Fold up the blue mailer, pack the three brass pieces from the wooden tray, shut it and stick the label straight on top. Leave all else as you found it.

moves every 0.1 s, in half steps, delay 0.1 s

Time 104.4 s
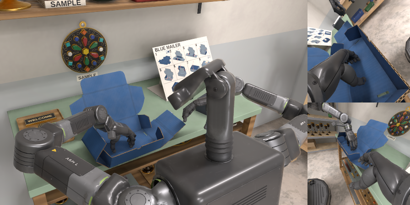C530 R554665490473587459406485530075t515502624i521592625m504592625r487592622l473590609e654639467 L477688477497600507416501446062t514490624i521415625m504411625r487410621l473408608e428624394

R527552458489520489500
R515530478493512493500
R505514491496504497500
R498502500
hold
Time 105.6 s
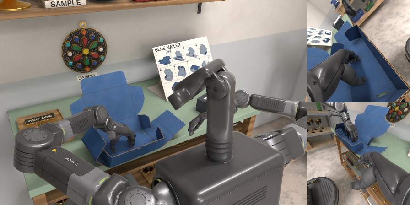C530 R558675483473586456409493542075t515502624i521592625m504592625r487592622l473590609e661632458 L477688477497600507416501446062t514490624i521414625m504411625r487410621l473408608e428624394

hold
R506522511506504501500
R511544525510510503500
R516560532513512504500
R510556533511512507500
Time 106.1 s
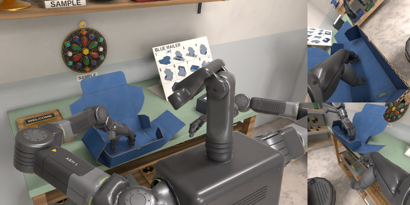C530 R560682487470588462412489546075t515502624i521592625m504592625r487592622l473590609e662630457 L477688477497600507416501446062t514490624i520414625m504411625r487410621l473408608e428624394

R495540537508516515500
R477522541505520524500
R465510543504520528500
R463506541501520526500
R467500528499516522500
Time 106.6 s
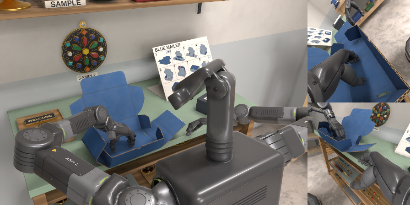C530 R555688497449581472423472558075t515502624i521592625m504592625r487592622l473590609e661634459 L477688477497600507416501446062t514490624i521414625m504411625r487410621l473408608e428624394

R476494515496510519500
R480492505496506517500
R482492502496506517500
R480492503496506517500
R478490499494504515500
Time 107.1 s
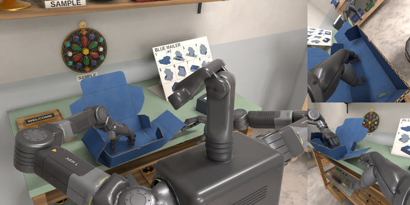C530 R550686499436573474432463563075t515502624i521592625m504592625r487592622l473590609e660636460 L477688477497600507416501446062t514490624i521414625m504411625r487410621l473408608e428624394

R479490497494502513500e503540492
R488490498496504513500e506548483
R494490499496506515500e505552479
R494488501494506515500e507546479
R492488499494506515500
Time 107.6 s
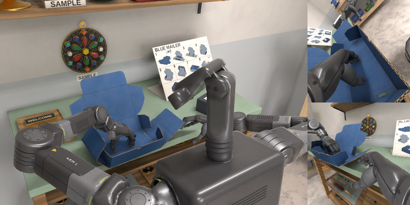C530 R547683498427563473439458567075t515502624i521592625m504592625r487592622l473590609e661645457 L477688477497600507416501446062t514490624i520414625m504411625r487410621l473408608e428624394

R486488498496504513500
R485490496496502513500
R479488493496502519500
R466484484496508533500e481614460
R451480476500512546500e461666432
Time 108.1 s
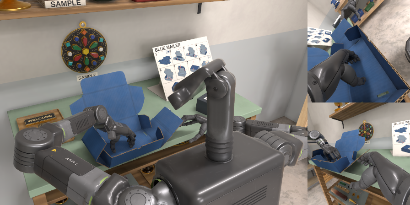C530 R543680497419552473446453570075t515502624i521592625m504592625r487592622l473590609e660653455 L477688477497600507416501446062t514490624i520414625m504411625r487410621l473408608e428623394

R446484473506516550500e432690410
R442486469512518549500
R437484462514522543500
R432480458511526537500
R434484460507524525500
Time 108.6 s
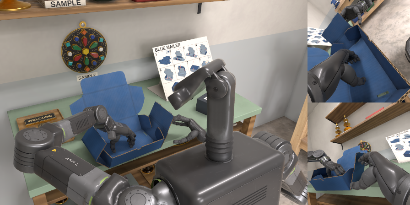C530 R527674488401515492484432571075t515502624i521592625m504592625r487592622l473590609e637699429 L477688477497600507416501446062t514490624i520414625m504411625r487410621l473408608e428623394

R442492471504518518500
R453496494501510508500
R466498517501504504500i501500500
R475498525 L495532495
R479498523501496496500
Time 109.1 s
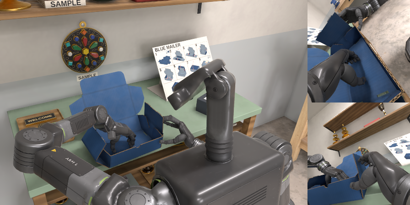C530 R517672487400506501496429571076t516501624i521592625m504592625r487592622l473590609e622708424 L477688477497600507416501446062t514489624i520414625m504411625r487410621l473408608e428623394

R475494513506482481500
R472492506510470468500i500499500
R472490500515468462500t499502500
R473492495519472459500t499503501
R475496493519478461500
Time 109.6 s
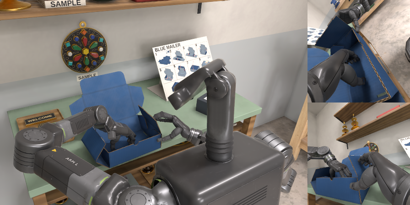C530 R512671488405527484469428562077t515500624i521592625m504592625r487592622l473590609e633694448 L477688477497600507416501446062t514490624i520415625m504411625r487410621l473408608e428624394

R477498491520484465500t499504501
R481500490518488471500t499505500
R485502492515492478500i500497500m500498500r500495500l499499500
R489504495508494487500t499509500i500494500m501497500r500494500l499498501
Rt499512501i499493501m501496501
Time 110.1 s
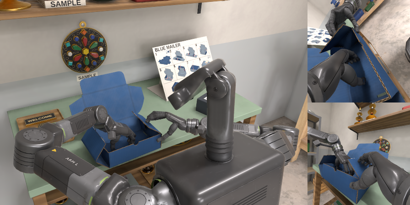C530 R509671486417553481445431546074t517501624i521589625m503593625r487588621l473587610e638663473 L477688477497600507416501446062t514490624i520414625m504411625r487410621l473408608e428624394

Rt499508501i500497501
Rt498504500i500499500m500498500r500499500
Rt498502501i500501500
Rt498501500 L495526495t501496500i501503500m500507500r500512500l500507501
Rt498500500i500502500m500499500 L496502497496500502500t502481499i500510500m500511500l500511501
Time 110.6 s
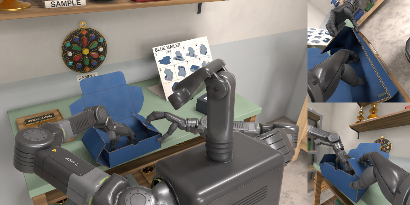C530 R509671486418553480444431546073t517502625i521588626m504592625r487586621l472588610e638662474 L477688477496600507416501446061t514489624i520414625m504412625r487413622l473411609e428624394

Rt498503500i500501500 L498470496498500502500t504465493i500519498m500514498
Rt498508500i500498500m500497500 L496432499501498496500t505456486i500528496m500515497r500504500l500506500e498466488
Ri500496500 L492398499503498492500t504466485i500523494m500516497r500504500l500504500
Rr500498500l500499500 L481388496502498486500t498524507i501493502m500499502
Rt499503500m500496500r500497500l500497500 L483422494500500488500t497534511
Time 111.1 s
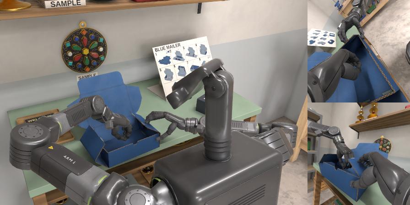C530 R508671486418553480444431546068t516507625i521588626m504591625r487586621l472588610e638663474 L475672477502600507417505445000t518451616i521438623m504433623r487424621l473422609e427618390

Ri500497500m500496500r500496500l500497499 L490468497
Rt499500500l500498499 L500498498
Rl500499500
R500498498500500500500t499499500 L500498498i500499500
hold
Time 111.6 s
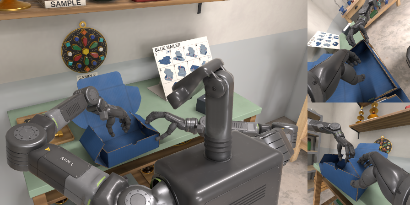C530 R508671486417553480445430546066t516507625i521586626m504590625r488583622l472584609e638663474 L474668477504600507417508445040t515481624i521426625m504426625r487425621l473422609e427617389

hold
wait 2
Ri500499500 L496478497501500496500
L483454494503500490500
L451430482509498479500
L421424466516496468500e467524432
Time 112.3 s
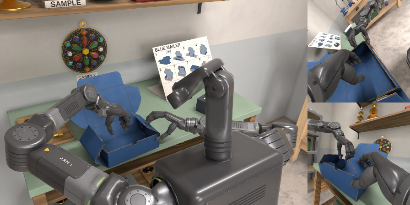C530 R508671486417553480445430546067t516506625i521586626m504589625r488582622l472584610e638663474 L472662477509599509417512445040t515481624i521426625m504426625r487425621l473422609e425618386

Rt500499500 L391430452523494459500e462538406
L378444445529492456500e466562406
Rt500497500i500505500m500502500r500509500l500503500 L376458445526488454500e476586420
Rr500510500l500510498 L383468455518484453500e487588445
L404482476500476454500e498576470
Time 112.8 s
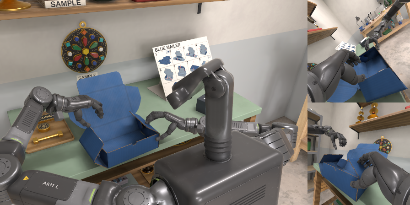C530 R508671486417553480445430546071t516504625i521589626m504591625r487587622l472586609e638663473 L446646466541586530433551446040t515481624i521426625m504426625r487425621l473422609e418634365

L432498501482470456500e504558498
Rt499501500 L454508518468466458500e506544511
Rt499505500i500498500m500498500 L465514525463466460500e504524514
Rt500508500i500491500m500494500r500490500l500495501 L473516528459466465500
Rl500490502 L476516529459468467500
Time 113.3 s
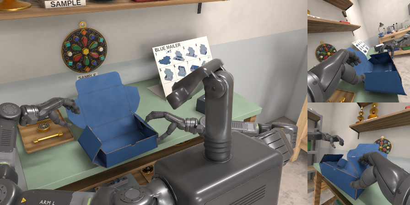C530 R508671486417553480445430546072t516504625i521591625m504592625r487592622l472594608e638663474 L431647467562573529471556422040t515481624i521426625m504426625r487425621l473422609e418642366

Rt499504500i500494500 L478516529459468467500
Rt499501500r500497500l500495500 L477516527459466465500
Rm500499500r500498500l500497500 L477516527457466465500
Rt499500500r500498500 L475518527457468467500
L478518529459468467500
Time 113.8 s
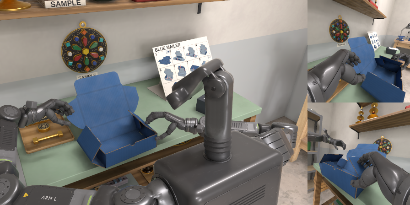C530 R508671486417553480445431546063t516508625i521585625m504587625r488581622l472583609e638663474 L426651474575562524509526404040t515481624i521426625m504426625r487425621l473422609e419640369

Rt499499500i500498500 L477518527459466467500e503480520
L477518527459466465500e505478522
L477516527459466465500
L479518527457468465500
Rt500496499i500506500m500505500r500512500l500507500 L479518525457468465500
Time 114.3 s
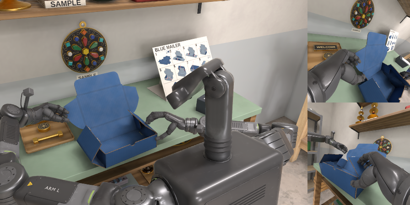C530 R508671486417553480445431546064t516507625i521585625m504587625r488580622l472582609e638663474 L420655482584546527538485409040t515481624i521426625m504426625r487425621l473422609e420636376

Rt500500499i500499500m500499500r500499500l501500500 L477516525457466465500
Rt500497500i500505500m500504500r500509500l500509498 L479516523460468469500
L486510518471476478500
Rr500505500l500499500 L493506509484486486500
Rt500498500r500503500l500502499
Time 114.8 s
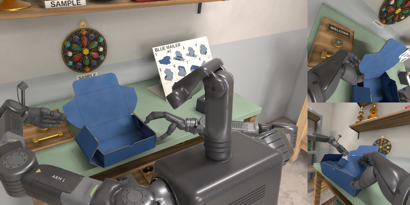C530 R508671486417553480445431546072t515503625i521591625m504590625r487590622l472592608e638663473 L415659488587534535549449429040t515481624i521426625m504426625r487425621l473422609e423633383

Rm500501500l500503499 L500498500498498498500
Rl500503499
Rl500501500
Ri499499500
L499500508496496501500t500495500i500505500m500505500r500505500l500505500
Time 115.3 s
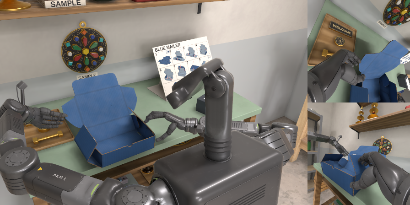C530 R508671486417553480445431546075t515502625i521592625m504592625r487593622l472594608e638663474 L415659488587533537549445432040t515481624i521426625m504426625r487425621l473422609e423633384

L494508529490490503500
L500510546487486506500i500505500m500505500r500505500l500505500
L515510551489486506500t500496500i500504500m500505500r500505500l500505500
Ri500499500 L532504546492490503500i500504500m500505500r500505500l500505500e519486534
L548502540t500496500i500504500m500505500r500505500l500505500e513488525
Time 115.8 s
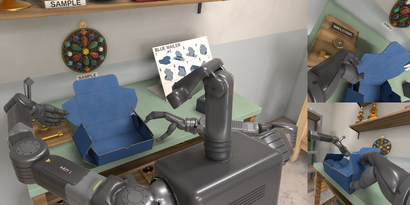C530 R508671486417553480445431546075t515502625i520592625m504592625r487593622l472594608e638663474 L416661497583539541556442441027t515475624i521433625m504433625r487432621l473430609e427631392

L548496526502500502500t500496500i500504500m500505500r500505500l500505500
L533490504508504503500t500496500i500505500m500505500r500505500l500505500
L516484486514506502500t500496500i500505500m500505500r500505500l500505500
Ri501500500 L510484481516508502500t499496500i500505500m500505500r500505500l500505500
L512486480515508504500t499496500i500505500m500505500r500505500l500505500
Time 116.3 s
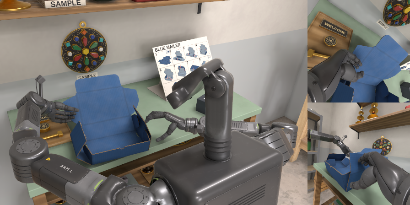C530 R508671486417553480445431546075t515502625i521591625m504592625r487593622l472594608e638663474 L424660500583537542556447436012t515469624i521441625m504442625r487441622l473439609e425631389

L512484480515508504500t500496500i500505500m500505500r500505500l500505500
L513484478515508504500t500496500i500505500m500505500r500505500l500505500
L511486478515508504500t500495500i500505500m500505500r500505500l500505500
L513486478515508506500t500495500i500505500
L515486478517508506500t500495500
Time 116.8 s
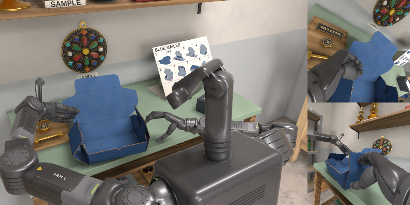C530 R508671486417553480444431546075t515502625i521591625m504592625r487593622l472594608e638663474 L427656495584536540553458426000t515462624i521448626m504449626r487448622l473446609e422633382

L515486476517506508500t500495500
L515488474519506508500t500496499i499503499m500501499
Ri499500500 L517488474519508510500t501492497i499505498m500502499
L517492474519508510500t501491497i499506498m500502499l500501500
L517494476517508510500t501497499i500503499m500501500
